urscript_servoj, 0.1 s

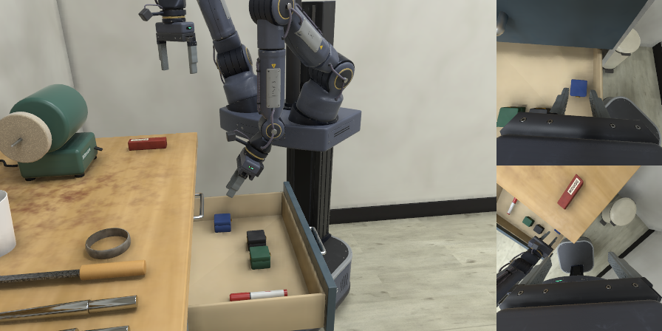R joints -32 23 -4 86 -16 81 32, 438 -80 477, 0 0 -100, 0 -100 0, 110. L joints -18 59 -23 125 -39 -33 -1, 422 82 132, 38 -40 -84, -73 -69 0, 40. Torso joints 503. Camera 1185 796 647, -70 -59 -39, -63 77 -3
servoj([-0.5511, 0.4082, -0.0722, 1.5022, -0.2838, 1.4062, 0.5539]) # right
rq_move(0) # right
servoj([-0.3218, 1.0297, -0.3931, 2.1829, -0.6881, -0.5724, -0.0254]) # left
rq_move(163) # left
set_torso([0.503])

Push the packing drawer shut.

servoj([-0.5512, 0.4092, -0.0723, 1.5011, -0.2841, 1.4065, 0.5541]) # right
servoj([-0.2467, 0.8484, -0.3943, 2.2684, -0.8305, -0.5040, -0.0050]) # left
